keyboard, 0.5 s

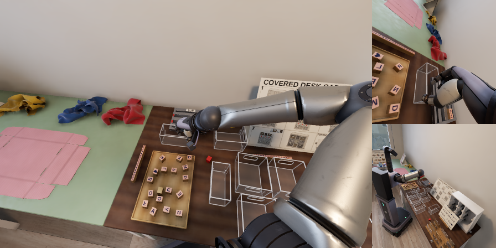R -10 492 360, -2 100 4, -73 -4 68, 17, tips 12 19 104, 13 60 105, 6 37 62, -9 34 55. Base. Head -20 49. Camera 612, 0 76 66, 100 0 0

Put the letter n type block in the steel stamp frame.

> a8 f55 s19 q5 x1
